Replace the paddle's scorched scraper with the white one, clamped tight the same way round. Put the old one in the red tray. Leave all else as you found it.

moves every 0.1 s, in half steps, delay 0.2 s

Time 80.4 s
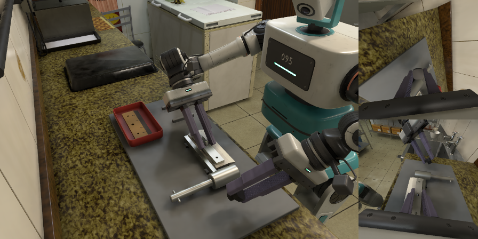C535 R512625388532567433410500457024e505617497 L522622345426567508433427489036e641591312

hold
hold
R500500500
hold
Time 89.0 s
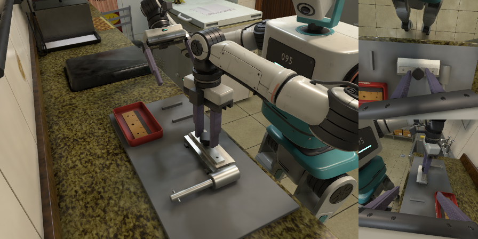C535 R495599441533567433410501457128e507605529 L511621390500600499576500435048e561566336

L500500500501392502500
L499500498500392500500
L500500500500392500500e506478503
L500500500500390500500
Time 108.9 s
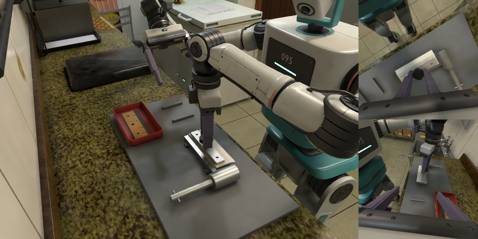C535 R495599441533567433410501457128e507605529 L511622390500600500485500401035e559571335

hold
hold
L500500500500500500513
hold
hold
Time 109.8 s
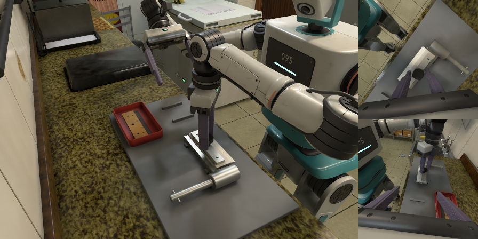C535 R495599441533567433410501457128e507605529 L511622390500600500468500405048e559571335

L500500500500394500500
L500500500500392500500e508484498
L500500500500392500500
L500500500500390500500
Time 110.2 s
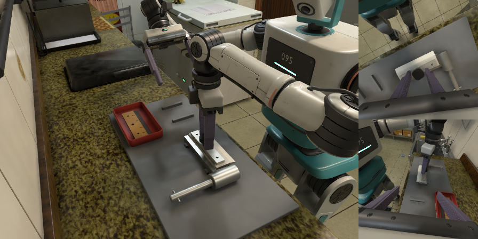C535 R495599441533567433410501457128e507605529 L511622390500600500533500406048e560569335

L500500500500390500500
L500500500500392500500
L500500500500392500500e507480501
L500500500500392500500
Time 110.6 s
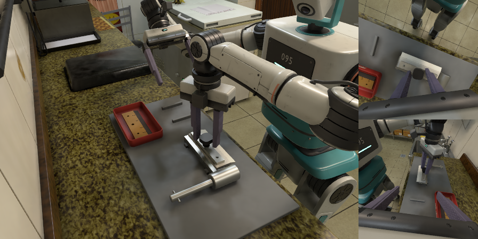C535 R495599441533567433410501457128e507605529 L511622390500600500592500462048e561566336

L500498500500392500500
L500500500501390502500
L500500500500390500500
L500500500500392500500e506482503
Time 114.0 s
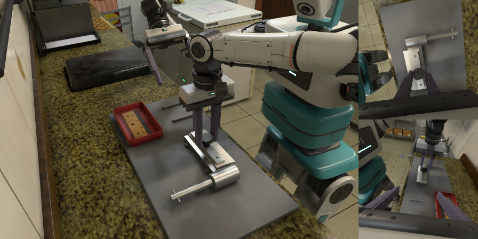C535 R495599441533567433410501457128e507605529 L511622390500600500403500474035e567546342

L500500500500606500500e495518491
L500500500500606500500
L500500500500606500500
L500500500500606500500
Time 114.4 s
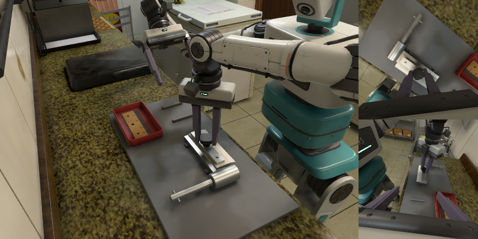C535 R495599441533567433410501457128e507605529 L511622390500600500414500552035e566551339

L500500500500604500500
L500500500500604500500
L500500500500606500500
L502500499500606500500e497514495
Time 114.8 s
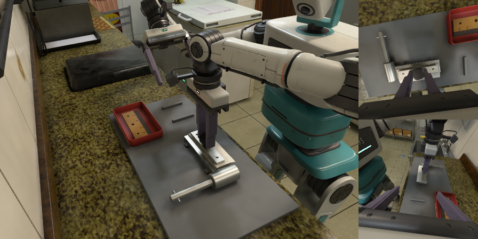C535 R495599441533567433410501457128e507605529 L511622390500600500478500598035e564556337

L502500499500606500500
L502500499500606500500
L502500499500606500500
L502500499500606500500
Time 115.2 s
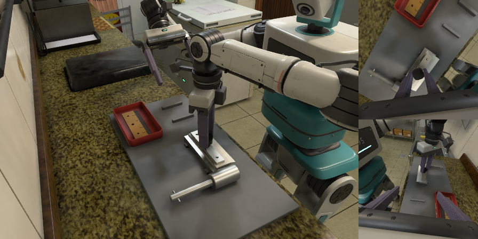C535 R495599441533567433410501457128e507605529 L511622390500600500556500583035e563560336

L502500499500602500500e496512498
L501500497500582500500
L501500497500562500500
L501500497500554500500
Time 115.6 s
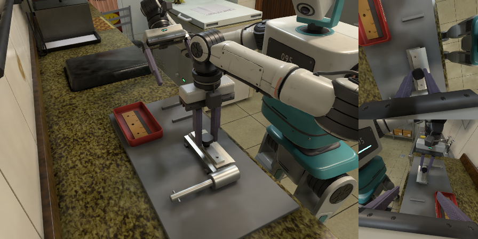C535 R495599441533567433410501457128e507605529 L511622390500600500597500524035e562564336

L499500498500552500500
L499500498500550500500
L499500498500552500500
L499500498500552500500
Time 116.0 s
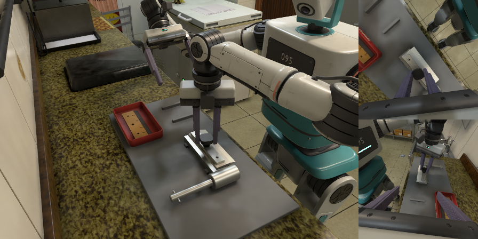C535 R495599441533567433410501457128e507605529 L511622390500600500599500488035e561565336

L499500498500550500500
L499500498500538500500
L499500498500526500500
L500500500500492500500
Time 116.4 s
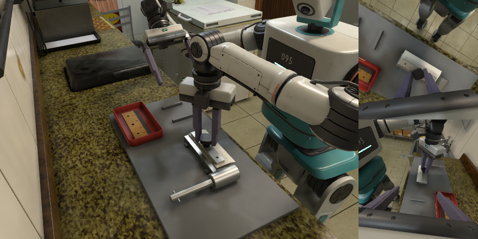C535 R495599441533567433410501457128e507605529 L511622390500600500588500452035e561567335

hold
L500500500
hold
hold
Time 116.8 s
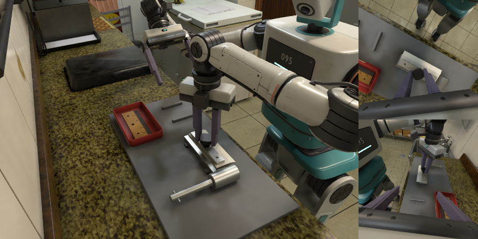C535 R495599441533567433410501457128e507605529 L511622390500600500588500453035e561567335

L500500500500496500527
hold
hold
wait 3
L500500500500500500500
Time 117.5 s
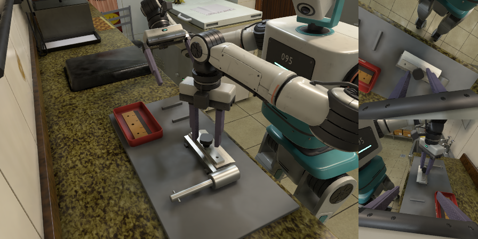C535 R495599441533567433410501457128e507605529 L511622390500600500589500454062e561567335

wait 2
L500480500
L500458500500500500540
L504442500502500503540
L510434497504500507540
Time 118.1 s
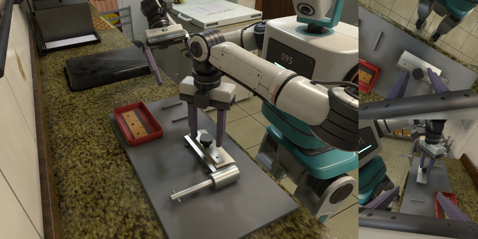C535 R495599441533567433410501457128e507605529 L511619390500600500589500455062e561565336

L521446493507500517540
L531464489512500525536
L534474487515500531500
L535476489515500531500
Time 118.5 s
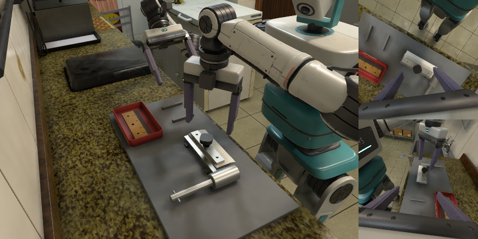C535 R495599441533567433410501457128e507605529 L514607389490599505588511455102e569562329

L535478489514500529500
L535478489514500529500
L537476488514500529500
L537476488516500528500
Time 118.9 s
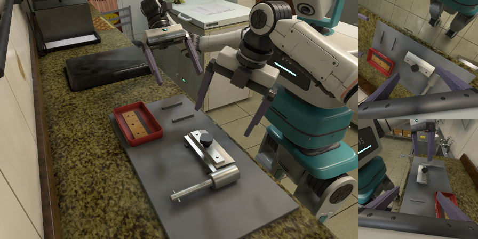C535 R495599441533567433410501457128e507605529 L522602386467593516583537458128e587567317

L537476488516500528500
L537476488513500527500
L534478490512502525500
L529478490511502524500
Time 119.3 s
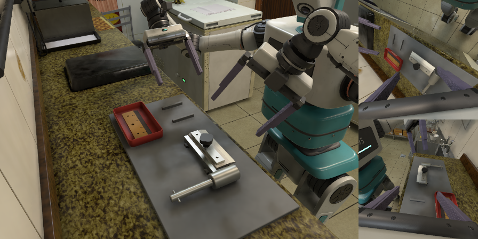C535 R495599441533567433410501457128e507605529 L530596384446580526572559463128e608574310

L523484492508500518500
L516490496507500512500
L506494499
L502498499
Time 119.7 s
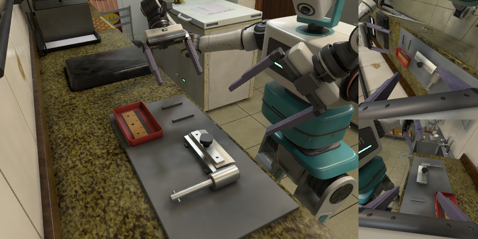C535 R495599441533567433410501457128e507605529 L536592382434568531560573468128e625580309

L499500498500500500500
hold
L500500500
hold
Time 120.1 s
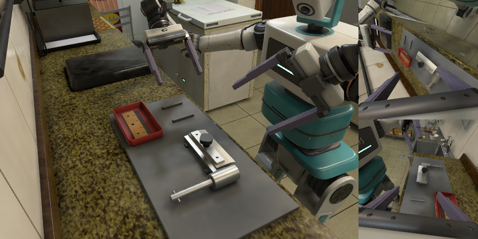C535 R495599441533567433410501457128e507605529 L537591381433567532559574469128e626580309

hold
hold
hold
hold
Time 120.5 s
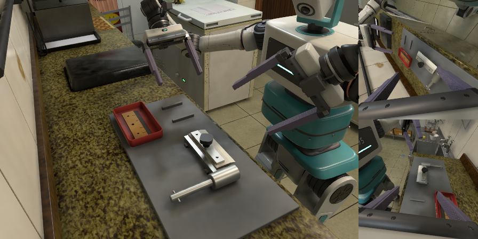C535 R495599441533567433410501457128e507605529 L537591381433567532559574469128e626580309

hold
hold
hold
hold
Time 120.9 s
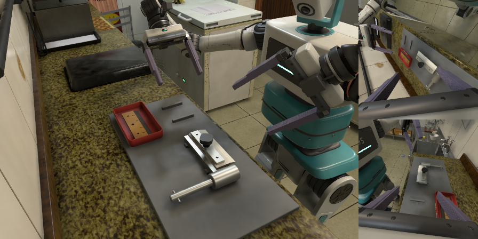C535 R495599441533567433410501457128e507605529 L537591381433567532559574469128e626580309

hold
hold
hold
hold
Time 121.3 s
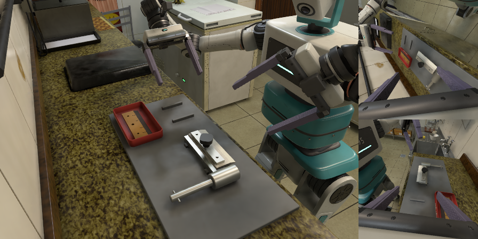C535 R495599441533567433410501457128e507605529 L537591381433567532559574469128e626580309

done
